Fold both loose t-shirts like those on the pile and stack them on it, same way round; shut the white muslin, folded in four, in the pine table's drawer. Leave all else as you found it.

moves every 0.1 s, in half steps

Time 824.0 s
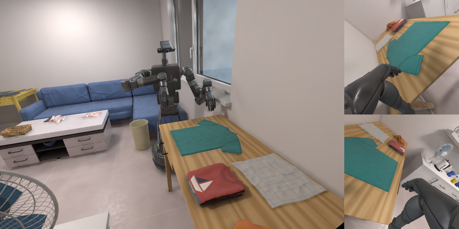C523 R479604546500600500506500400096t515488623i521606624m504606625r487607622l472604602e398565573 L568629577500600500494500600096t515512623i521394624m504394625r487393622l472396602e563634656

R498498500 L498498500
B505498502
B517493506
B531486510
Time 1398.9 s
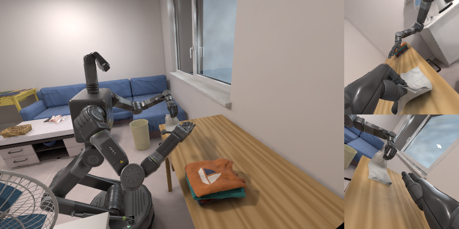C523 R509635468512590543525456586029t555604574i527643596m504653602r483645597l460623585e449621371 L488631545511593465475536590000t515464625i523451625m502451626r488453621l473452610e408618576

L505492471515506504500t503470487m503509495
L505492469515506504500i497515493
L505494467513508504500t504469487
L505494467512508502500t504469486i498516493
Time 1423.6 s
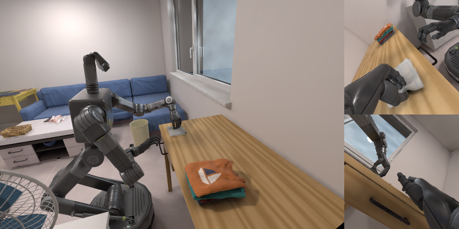C523 R461660487588541525539409511000t564596580i523580605m504584611r487579606l468569591e437643401 L491648528502600495473505596012t515473625i521445626m504447626r487449622l472447609e414621568

Li500505500m500502499r500505500l500505500
Lt500498499i500506499
Li500506499
Lt500495499i500503499m500501499
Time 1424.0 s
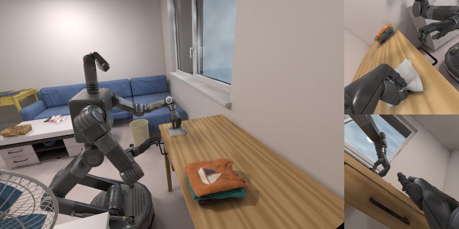C523 R461660487588541525539409511000t564596580i523580605m504584611r487579606l468569591e437643401 L491648528502600495473505596008t515471625i521449626m504448625r487452622l472451609e414621568

Lt501483496i499507497m500504498
Lt502472491i498512494m501507497
Lt504465485i498515492m501509496
Lm501509496
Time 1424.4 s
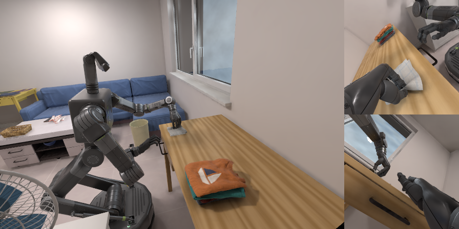C523 R461660487588541525539409511000t564596580i523580605m504584611r487579606l468569591e437643401 L491648528502600495473505596002t516466624i521451625m504449625r487452622l472451609e414621568

Lt504466486
Lt503468486m500509496
Li497517492
hold
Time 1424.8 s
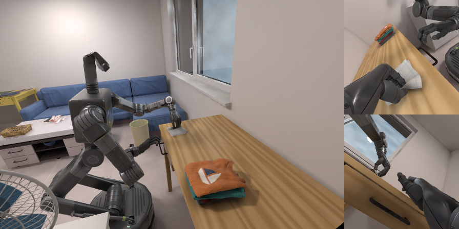C523 R461660487588541525539409511000t564596580i523580605m504584611r487579606l468569591e437643401 L491648528502600495473506596000t516464624i522449626m503450625r487451623l472451609e414621568

Li497518492
Lt503469486i498519492m502509496
Rl500496502
Rl501496502 Lt503468486
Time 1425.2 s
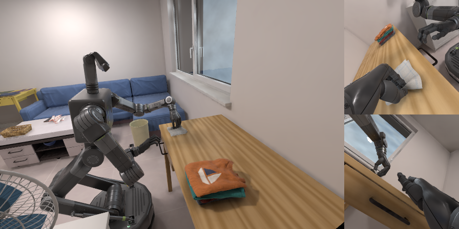C523 R461660487588541525539409511000t564596580i523580605m504584611r487579606l468567592e437643401 L491648528502600495473506596000t516466624i521451625m503450625r487452622l472451609e414621569

Rl502496502 Lt503467485m502510495
Rl503496502 Lt503466485i498518492
Rl502496502
Rl501496502
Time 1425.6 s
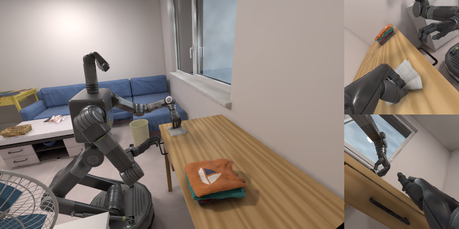C523 R461660487588541525539409511000t564596580i523580605m504584611r487579606l471562595e437643401 L491648528502600495473506596000t516466625i521451625m505450625r487452622l472451609e414621568

Rl500498502
Rl500500502
Rl500502502
Rl500502502
Rl500502502
Rl500502502
Rl500502502
Rl500502502
Rl500502502
Rl500502502
R500500500l500503502
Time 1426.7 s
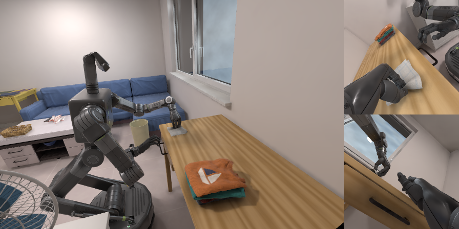C523 R461660487588541525539409511000t564596580i523580605m504584611r487579606l471567603e437643401 L491648528502600495473506596000t516466625i520451625m505450625r487452622l472451609e414621569

Rl500503502
Rl499503502
Rl499503502
Rl499503501
Rl500504501
R502500502l500504501 L498502498
R503502506e488508500 L497494496
R503504508l500503501e482512501 L499486494
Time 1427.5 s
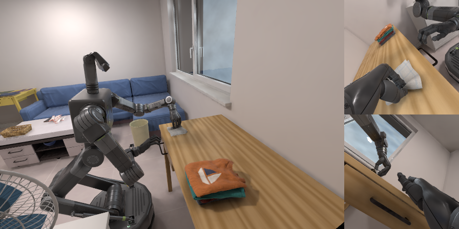C523 R462661488588541525539409511000t564596580i523580605m504584611r487579606l471575606e436643401 L491647528502600495473505596000t515465625i520450625m505451625r487452622l472451609e415621569

R499504506500502500500l500503501e480512501 L499478492
R499504506 L501470492
R501506508l500503501 L500468490
R502508510l499503501 L500466488
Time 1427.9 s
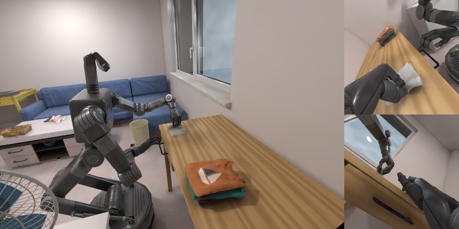C523 R462662489588541524539409511000t564596580i523580605m504584611r487579606l471578607e434645402 L491643527502600495473505596000t516465625i520450625m505451625r487452622l472451609e416619569

R502508510l499503501 L500466486
R501508508l499503500 L502466486
R501510508502502500500l500504500 L501466484
R501510508l500504500 L503466479
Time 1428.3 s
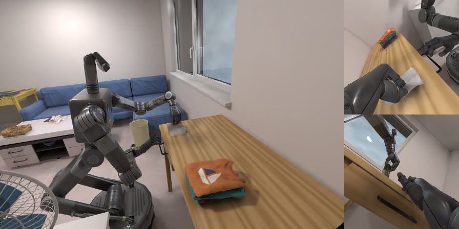C523 R463664491588541524539409510000t564596580i523580605m504584611r487579606l470583608e433646404 L492636524502600495473505596000t516465625i520450625m505451625r487452622l472451609e419617568

R501510508 L502466477
R502510510l500503500 L502466475
R501510508l499503500e485506508 L502466475
R501510508500502500500e481508505 L502466475
